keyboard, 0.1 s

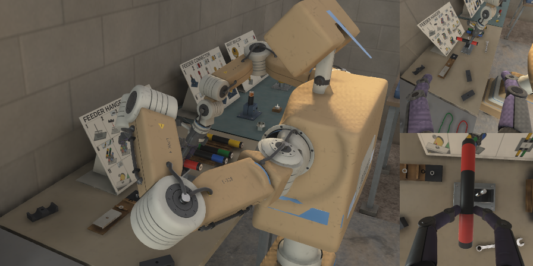R -26 768 1405, -34 92 18, 47 0 88, 19, tips 0 -18 145, 0 18 146. L -96 491 982, 6 63 77, 100 -2 -6, 126, tips 0 75 146, 0 -74 147. Base. Camera 894, 2 43 90, 100 -4 0

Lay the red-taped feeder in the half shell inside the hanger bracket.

R> f9 w1 x15
